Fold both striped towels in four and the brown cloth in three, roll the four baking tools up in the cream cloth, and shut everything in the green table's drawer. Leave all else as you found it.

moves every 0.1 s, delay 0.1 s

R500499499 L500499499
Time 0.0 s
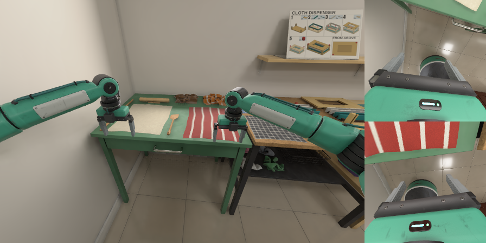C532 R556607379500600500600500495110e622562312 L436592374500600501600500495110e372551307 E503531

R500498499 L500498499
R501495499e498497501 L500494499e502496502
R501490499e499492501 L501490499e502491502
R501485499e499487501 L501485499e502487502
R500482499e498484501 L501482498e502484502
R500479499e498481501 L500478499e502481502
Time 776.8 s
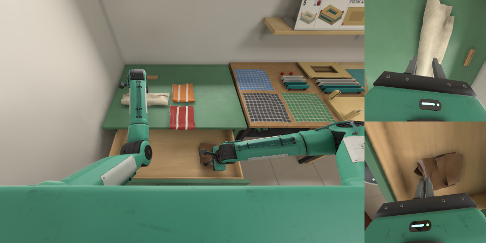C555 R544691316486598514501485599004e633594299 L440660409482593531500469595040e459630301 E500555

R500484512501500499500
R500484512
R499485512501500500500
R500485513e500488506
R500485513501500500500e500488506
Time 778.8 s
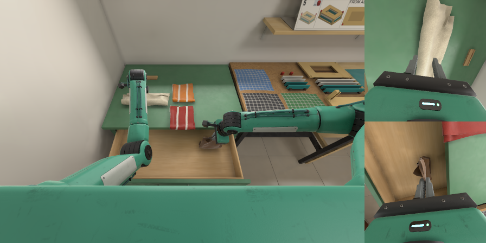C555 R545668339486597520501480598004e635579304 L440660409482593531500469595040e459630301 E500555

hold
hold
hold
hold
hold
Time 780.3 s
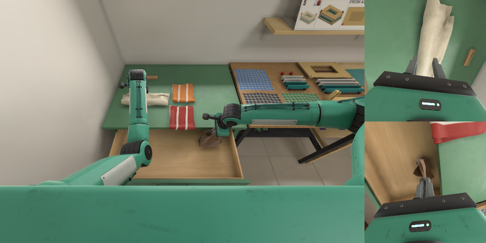C555 R546663348486597520501480598004e634575307 L440660409482593531500469595040e459630301 E500555

R500495506e499498502
R500496504e497498503
R500497502501500500500
hold
hold
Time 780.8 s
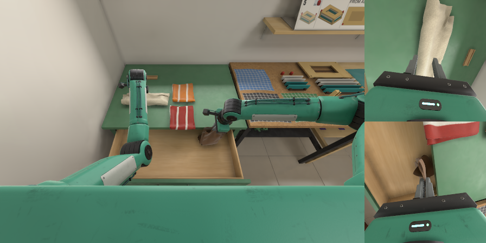C555 R546661351486597521500479598004e634574307 L440660409482593531500469595040e459630301 E500555

hold
hold
hold
hold
R499499499
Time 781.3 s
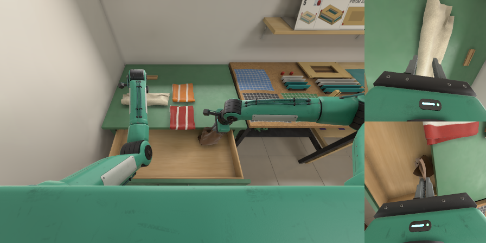C555 R546662351486597521500479598004e634574307 L440660409482593531500469595040e459630301 E500555

hold
hold
hold
hold
hold
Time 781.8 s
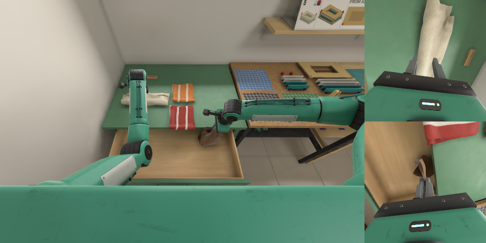C555 R546662351486597521500479598004e634574307 L440660409482593531500469595040e459630301 E500555

hold
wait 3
R499501496
R499503493
R500506489
R500508486
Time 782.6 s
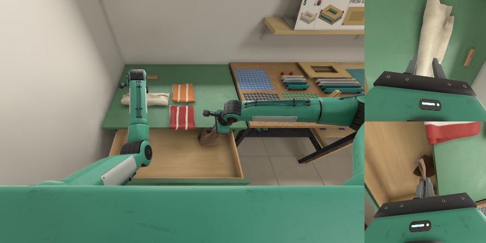C555 R546663349486597521500479598004e635575306 L440660409482593531500469595040e459630301 E500555

R499511483
R499512481499500500500
R500514480
R499514480
R499514481
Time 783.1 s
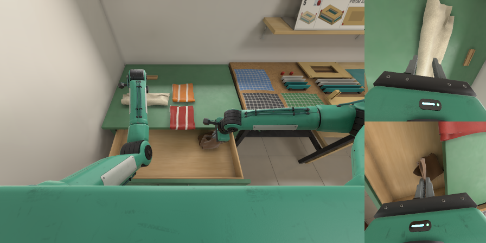C555 R546669341486597520501480598004e636578304 L440660409482593531500469595040e459630301 E500555

R499515481499500500500
R499515481
R499515481499500500500
R500515481499500500500e498508498
R500515481
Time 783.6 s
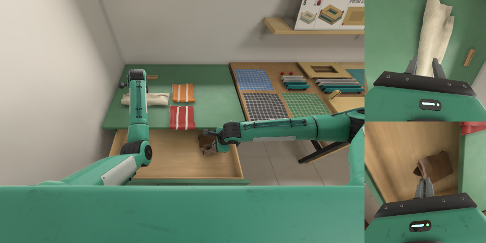C555 R546678331486597519501481598004e636585301 L440660409482593531500469595040e459630301 E500555

R499515482499500500500
R499516482
R499516482499500500500
R499516482499500500500
R499516483499500500500
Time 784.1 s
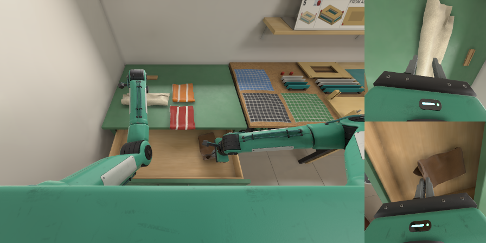C555 R546686322486597517501483598004e636590299 L440660409482593531500469595040e459630301 E500555

R499517483499500500500
R499517483
R499517483499500500500
R499517483
R500517484499500499500
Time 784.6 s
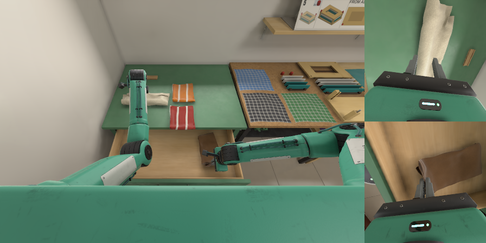C555 R546695314486598515501485599004e635596296 L440660409482593531500469595040e459630301 E500555

R500515486e495508500
R499513488499500500500
R498509491
R499506494499500500500
R500503496
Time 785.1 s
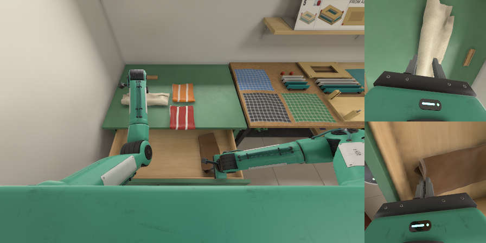C555 R546703307486598514501486599004e633601295 L440660409482593531500469595040e459630301 E500555

hold
hold
hold
hold
R499500499500500500516
R499501499
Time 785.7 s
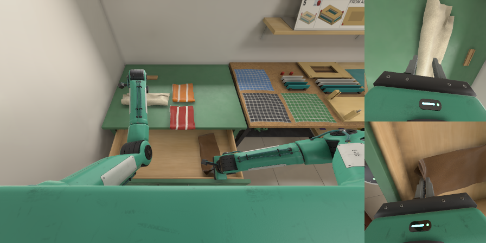C555 R546704306486598513501487599005e633602295 L440660409482593531500469595040e459630301 E500555

R499502498
hold
R500501498
R500502499
hold
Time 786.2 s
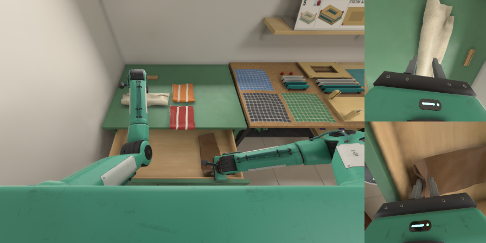C555 R546705306486598513501487599020e632602295 L440660409482593531500469595040e459630301 E500555

R499500499
hold
hold
R500495498
R500489497
R501483497
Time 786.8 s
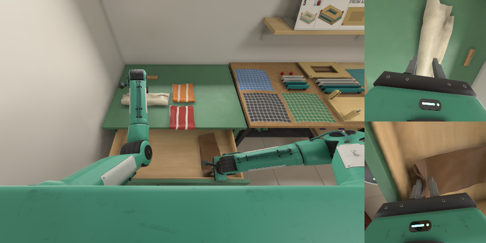C555 R546704305486598513501487599020e633602294 L440660409482593531500469595040e459630301 E500555

R501479498501500500500
R500474499503500500500
R500470500505500499500
R498469503506500500500
R497468507507500500500e506488502
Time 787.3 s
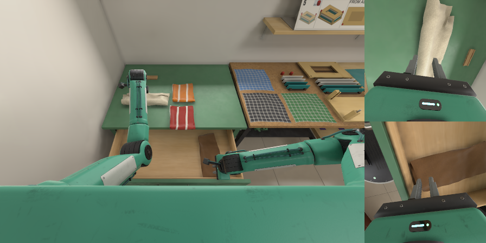C555 R546692305486597518501482598020e637598293 L440660409482593531500469595040e459630301 E500555

R497470511508500500500e503489504
R496471513508500500500
R496476513507500500500
R496480512506500499500
R497484510504500499500
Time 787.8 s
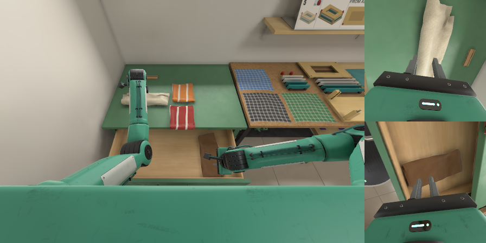C555 R545676312486594532501468595020e639592294 L440660409482593531500469595040e459630301 E500555

R497489507503500500500
R498494503
hold
hold
hold
R495500503503500500540
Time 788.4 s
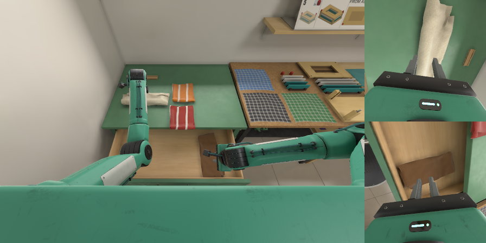C555 R544673314486593534501466594020e639591294 L440660409482593531500469595040e459630301 E500555

R491501507506500500540
R486502511508500500540
R482502515511500500540
R477503519514500500540
R474504521517500499532e473521513
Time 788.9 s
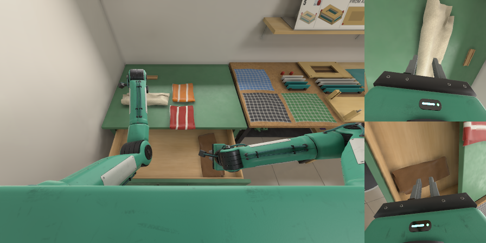C555 R539674319486588545501455589030e635596297 L440660409482593531500469595040e459630301 E500555

R473503522517500499500e471521513
R473503523518500500500e471522510
R473504523518500500500e472522508
R473504522517500500500e471520508
R473503523517500500500
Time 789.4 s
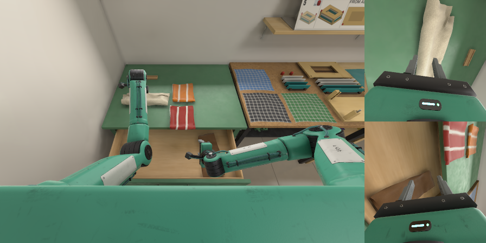C555 R524677333487568572501428569062e617610303 L440660409482593531500469595040e459630301 E500555

R473503523518500500500
R474503523518500500500
R474504522517499500500
R477503519515499500500e471512505
R481503516513500500500e473509505
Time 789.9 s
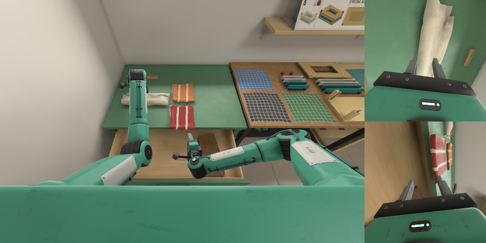C555 R511679345487545588501411546062e604618305 L440660409482593531500469595040e460630301 E500555

R485502512510500499500
R490501508507500500500
R495500504
R498499501501500500500
hold
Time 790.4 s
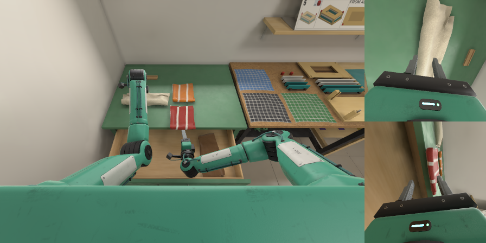C555 R504680351487531594501405531062e594622306 L440660409482593531500469595040e460630301 E500555

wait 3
R501499499
hold
R501500499
hold
hold
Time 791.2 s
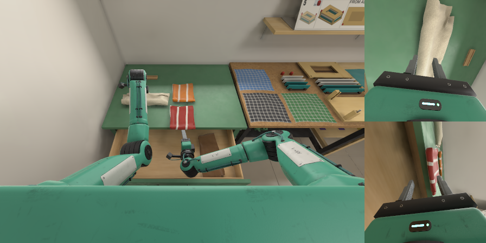C555 R505680351487531594500405531062e594622306 L440660409482593531500469595040e460630301 E500555

hold
R499498503
R499496506
R498495511
R498495514
R497496518
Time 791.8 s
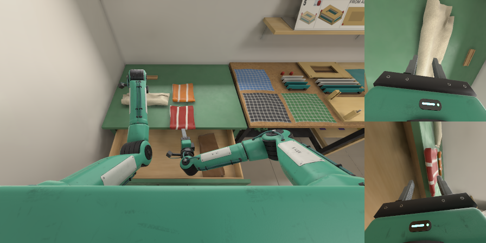C555 R504679354487530594500405531062e594621307 L440660409482593531500469595040e460630301 E500555

R497498519
R498498519e495493508
R498498516
R499499512
R499500507
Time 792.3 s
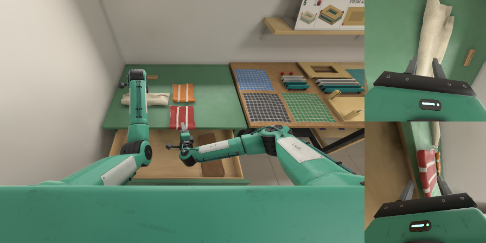C555 R503678364487530594500405531062e592618310 L440660409482593531500469595040e460630301 E500555

R500499504
hold
hold
hold
R500498499500500500497
R500498498
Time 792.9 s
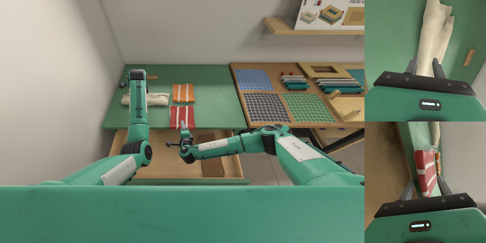C555 R503679366487531594500405531062e592618310 L440660409482593531500469595040e460630301 E500555

R500498498
R500498498500500500497 L500499499
hold
R500498499500500500497
R500498499
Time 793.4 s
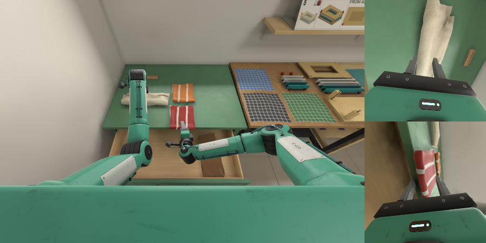C555 R503678366487531594500405531053e592618310 L440660409482593531500469595040e460630301 E500555

R500497498500500500497
hold
R500498498500500500497
R500498499
R499497499500500500497
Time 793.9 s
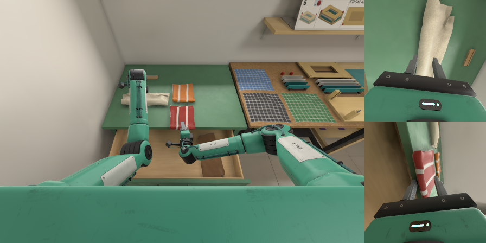C555 R503677365487531594500405531047e593617310 L440660409482593531500469595040e460630301 E500555

hold
R500498498501500500497
hold
R500499498500500500497
hold
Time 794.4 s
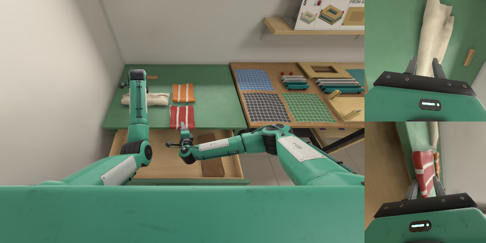C555 R503677365487530594500405531041e593617310 L440660409482593531500469595040e460630301 E500555

R500499500500500500497
hold
R500499499500500500497
hold
R500499499500500500497
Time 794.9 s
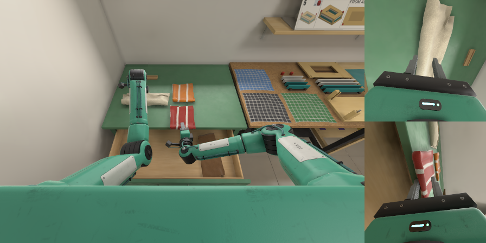C555 R503677365487531594500405531032e593617310 L440660409482593531500469595040e460630301 E500555

hold
R500500499500500500497
hold
R500500499500500500497
hold
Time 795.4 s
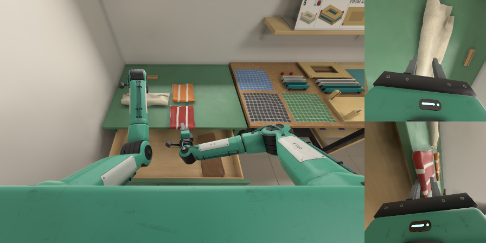C555 R503677365487531594500405531023e593617310 L440660409482593531500469595040e460630301 E500555

R500500499500500500497
hold
R500500498500500500497
hold
R500499499501500500497
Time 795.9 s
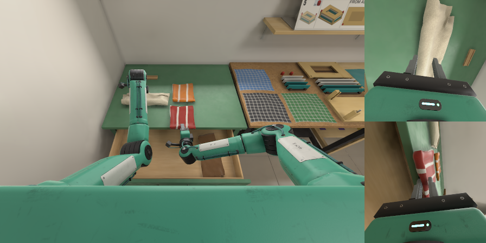C555 R503677365487531594500405531017e593618310 L440660409482593531500469595040e460630301 E500555

R500499499
R499500499500500500497
hold
R500499499500500500497
hold
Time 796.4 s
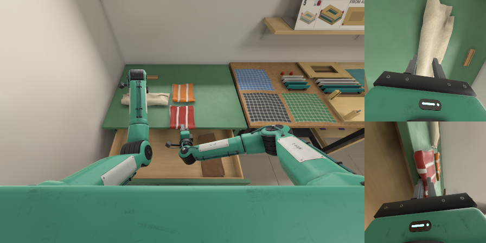C555 R503677365487531594501405531006e593618310 L440660409482593531500469595040e460630301 E500555

R500499499500500500497
hold
hold
hold
R500496499498500500500
R500493499495500500504
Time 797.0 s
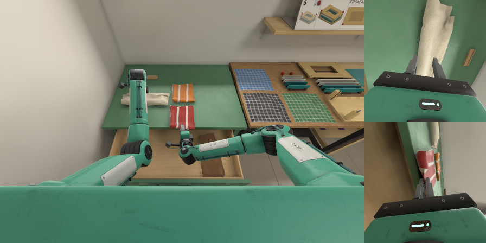C555 R503677365487531594501405531004e593618310 L440660409482593531500469595040e460630301 E500555

R500489500491500500500e506487508
R500486500489500500500e507484510
R500483500486500500500e509481511
R500481499484500500500
R500478498483500500500
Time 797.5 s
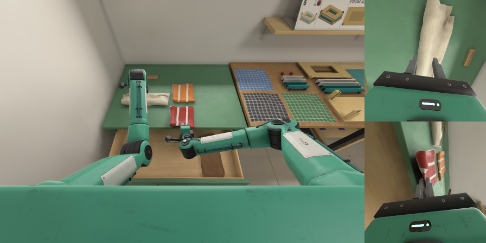C555 R503672365487546588500412547004e596611314 L440660409482593531500469595040e460630301 E500555

R501478498482500500500
R500478498482500500500
R500477498483500500500
R501476498483500500500e504474512
R501475497482500500500
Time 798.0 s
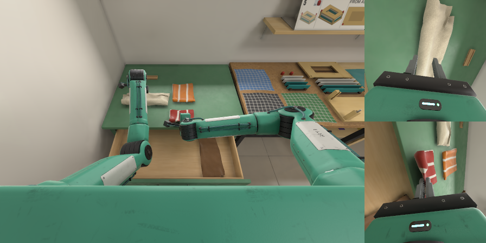C555 R503661364486571569500431572004e601600319 L440660409482593531500469595040e460630301 E500555

R501475495482500500500
R501476494483500500500
R501475492483500500500
R501475489483500500500
R502477484483500500500
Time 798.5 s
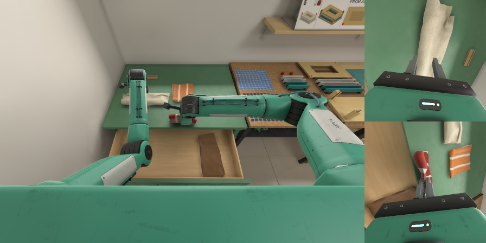C555 R504646361486591540500460591004e603586324 L440660409482593531500469595040e460630301 E500555

R503484480485500500500
R504501483489500500500
R503519488494500500500e502507497
R503528493497500500500
R502529498
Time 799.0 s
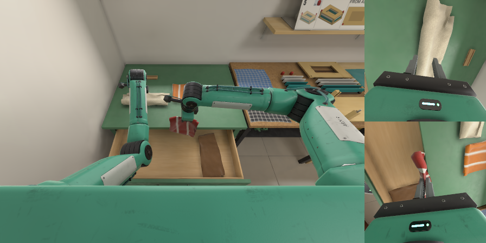C555 R505647354486597521500479598004e604587323 L440660409482593531500469595040e460630301 E500555

R501525500
R500521501
R500516501
R500511501
R500505500
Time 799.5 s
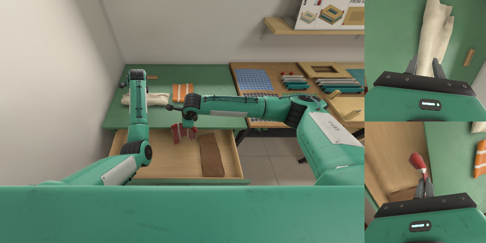C555 R506659354486597521500479598004e603592321 L440660409482593531500469595040e460630301 E500555

hold
hold
hold
hold
hold
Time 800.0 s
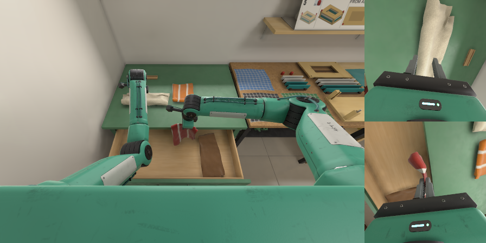C555 R506660354486597521500479598004e603592321 L440660409482593531500469595040e460630301 E500555

hold
R499498499
hold
hold
hold
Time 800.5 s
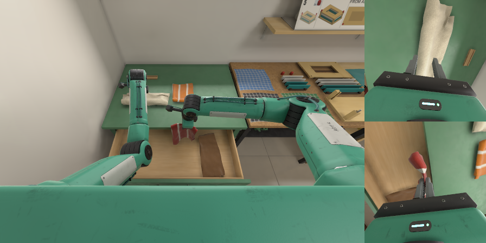C555 R506659354486597521500479598004e603592321 L440660409482593531500469595040e460630301 E500555

hold
hold
hold
hold
hold
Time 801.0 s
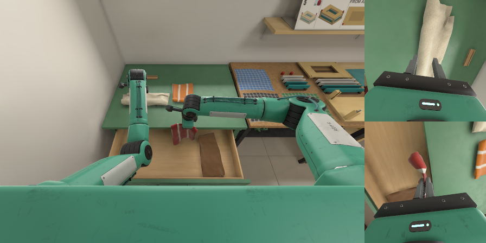C555 R506659354486597521500479598004e603592321 L440660409482593531500469595040e460630301 E500555

hold
hold
hold
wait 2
R500503499
R500507498501500500500
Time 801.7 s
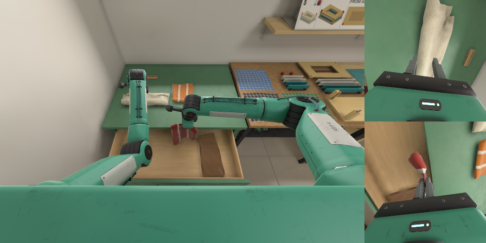C555 R506659355486597521500479598004e603592321 L440660409482593531500469595040e460630301 E500555

R500512497502500500500
R500515495503500500500
R500517491504501500500
R500517487506500500500
R500515483507500500500
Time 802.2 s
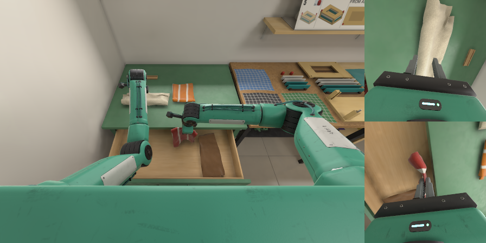C555 R506667352486596526501474597004e603596320 L440660409482593531500469595040e460630301 E500555

R500513480507500500500
R500513479507500500500e501511493
R500513480506500500500e500510494
R499515480
R500517480
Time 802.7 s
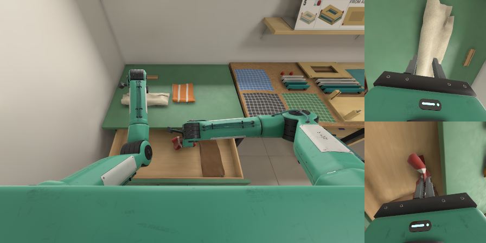C555 R506676341486592537501463593004e604604315 L440660409482593531500469595040e460630301 E500555

R500517481
R500517481
R499517481
R499518481
R500517481
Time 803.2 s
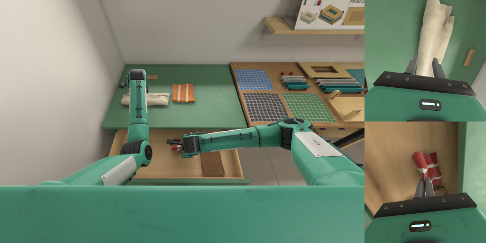C555 R506685333486592537501463593004e603610312 L440660409482593531500469595040e460630301 E500555

R500517481
R500516480499500500500
R500516479497500500500
R500516479495500500500e498506495
R500516478494500500500e497505496
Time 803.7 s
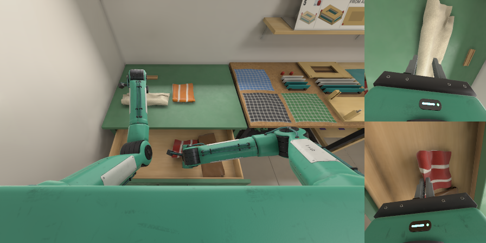C555 R506695321486593533501467594004e602617306 L440660409482593531500469595040e460630301 E500555

R500516477493500500500
R500515477492500500500
R499512480493500500500
R499510483494500500500
R500508486496500500500
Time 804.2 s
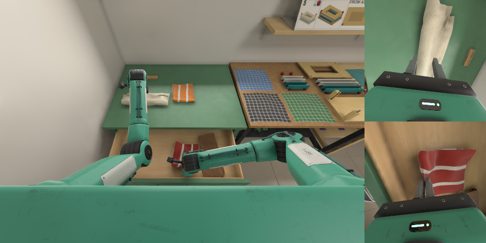C555 R506702312486596523501477597004e602620304 L440660409482593531500469595040e460630301 E500555

R500505490497500500500
R500502495
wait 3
R500499499
hold
R500500499500500500520
hold
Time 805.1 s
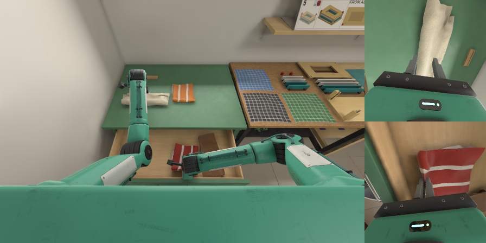C555 R506704308486597519501481598004e601622303 L440660409482593531500469595040e460630301 E500555

R500501498
R500502498
R500502498
R499501498
R499501498
